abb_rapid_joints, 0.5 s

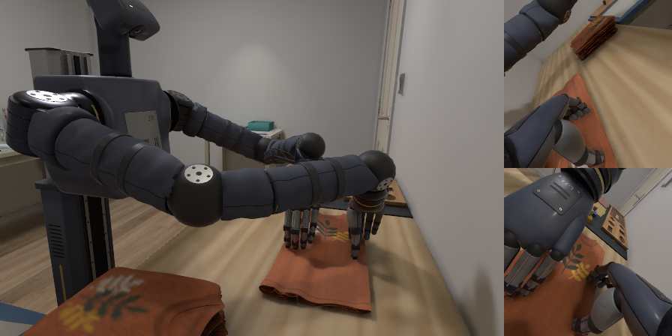R joints 73 8 -66 51 93 -72 -55, 628 28 26, 0 1 -100, 1 100 1, 73, tips 15 3 125, 21 91 125, 4 91 125, -13 91 122, -28 94 108. L joints 60 31 -62 98 86 -72 -34, 492 29 26, 0 -1 -100, 0 100 -1, 73, tips 15 -3 125, 21 -91 126, 4 -91 125, -13 -91 122, -27 -93 108. Torso joints 592. Base. Camera 593 -666 355, -28 93 -24, 96 29 1
T_ROB_R: MoveAbsJ [72.6,8.1,-65.5,50.8,93.0,-72.4,-55.3], vmax, fine, tool0;
T_ROB_R: g_MoveTo 72.9;
T_ROB_R: Set_thumb [14.5,2.9,124.8];
T_ROB_R: Set_index [21.4,90.7,125.5];
T_ROB_R: Set_middle [3.6,90.9,125.3];
T_ROB_R: Set_ring [-12.8,91.4,121.9];
T_ROB_R: Set_little [-27.6,93.7,107.6];
T_ROB_L: MoveAbsJ [59.9,30.9,-61.6,97.6,85.7,-72.3,-33.7], vmax, fine, tool0;
T_ROB_L: g_MoveTo 73.2;
T_ROB_L: Set_thumb [14.7,-2.9,124.8];
T_ROB_L: Set_index [21.4,-90.7,125.5];
T_ROB_L: Set_middle [3.8,-91.4,125.3];
T_ROB_L: Set_ring [-12.8,-91.4,121.7];
T_ROB_L: Set_little [-27.4,-92.5,107.8];
Set_torso [591.8];
Set_base [0.0,0.0,0.0];

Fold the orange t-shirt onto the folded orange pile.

T_ROB_R: MoveAbsJ [71.7,7.8,-65.6,49.9,92.7,-71.7,-56.3], vmax, fine, tool0;
T_ROB_R: g_MoveTo 74.0;
T_ROB_R: Set_thumb [15.5,1.9,123.9];
T_ROB_R: Set_index [21.3,90.9,125.5];
T_ROB_R: Set_middle [3.6,90.5,125.3];
T_ROB_R: Set_ring [-12.7,90.9,121.9];
T_ROB_R: Set_little [-27.5,93.7,107.7];
T_ROB_L: MoveAbsJ [58.8,30.7,-62.0,97.0,85.0,-71.5,-34.7], vmax, fine, tool0;
T_ROB_L: g_MoveTo 73.6;
T_ROB_L: Set_thumb [15.6,-1.6,123.8];
T_ROB_L: Set_index [21.3,-90.9,125.5];
T_ROB_L: Set_middle [3.8,-91.6,125.3];
T_ROB_L: Set_ring [-12.7,-90.8,121.7];
T_ROB_L: Set_little [-27.3,-92.6,107.7];
